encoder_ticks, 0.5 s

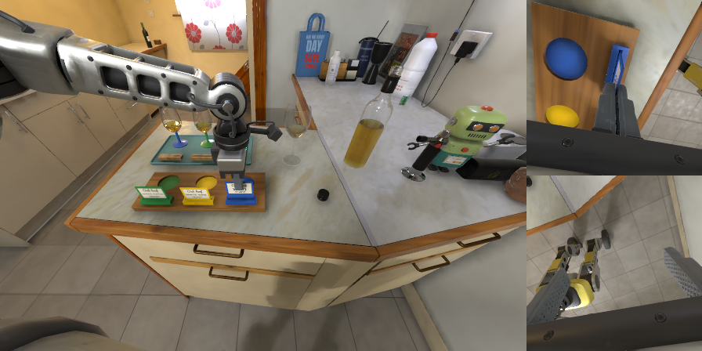R joints 4 136 24 92 -40 109 -161, 311 -347 402, 0 0 -100, 0 -100 0, 110. L joints 114 37 -115 112 -76 74 -10, 401 135 92, 0 0 -100, -98 -19 0, 1. Torso joints 479. Base. Head 12 44. Camera 121 17 407, 71 15 -69, 20 -98 0
2091,3597,2320,3091,1597,3284,218,110,3341,2468,740,3319,1183,2893,1933,1,479,0,0,2048,2180,2546

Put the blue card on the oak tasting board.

2091,3597,2320,3091,1596,3284,218,110,3335,2468,738,3320,1178,2888,1935,0,479,0,0,2048,2180,2545
